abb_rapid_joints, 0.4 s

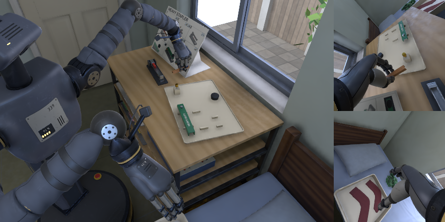R joints 98 18 -68 84 61 -98 59, 609 -37 310, 0 0 -100, 100 0 0, 96, tips 15 -12 123, 21 106 124, 4 106 125, -13 107 122, -28 104 102. L joints -9 120 -77 65 35 71 55, 221 726 109, 0 1 -100, -91 42 0, 8, tips 15 -35 124, 24 -58 126, 6 -58 125, -10 -43 56, -22 -42 51. Torso joints 603. Base. Camera 806 -273 880, -41 60 -69, 84 54 -3
T_ROB_R: MoveAbsJ [97.9,17.8,-68.4,84.2,61.1,-97.8,59.1], vmax, fine, tool0;
T_ROB_R: g_MoveTo 96.0;
T_ROB_R: Set_thumb [14.9,-12.0,123.1];
T_ROB_R: Set_index [21.1,105.6,124.2];
T_ROB_R: Set_middle [3.9,106.3,125.3];
T_ROB_R: Set_ring [-12.5,106.7,121.6];
T_ROB_R: Set_little [-28.1,104.3,102.2];
T_ROB_L: MoveAbsJ [-8.8,120.0,-77.3,65.4,34.7,70.7,54.7], vmax, fine, tool0;
T_ROB_L: g_MoveTo 8.1;
T_ROB_L: Set_thumb [15.4,-35.1,124.2];
T_ROB_L: Set_index [24.0,-58.0,125.7];
T_ROB_L: Set_middle [5.9,-58.3,125.3];
T_ROB_L: Set_ring [-10.0,-43.2,55.8];
T_ROB_L: Set_little [-21.8,-41.5,50.6];
Set_torso [603.3];
Set_base [0.0,0.0,0.0];

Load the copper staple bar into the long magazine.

T_ROB_L: MoveAbsJ [-9.2,113.3,-75.5,51.5,19.4,90.5,37.0], vmax, fine, tool0;
T_ROB_L: g_MoveTo 0.0;
T_ROB_L: Set_thumb [17.0,-47.7,120.0];
T_ROB_L: Set_index [22.7,-51.2,123.5];
T_ROB_L: Set_middle [5.9,-52.2,122.8];
T_ROB_L: Set_ring [-10.4,-42.6,56.0];
T_ROB_L: Set_little [-21.2,-41.2,51.5];
Set_base [0.1,0.0,0.0];
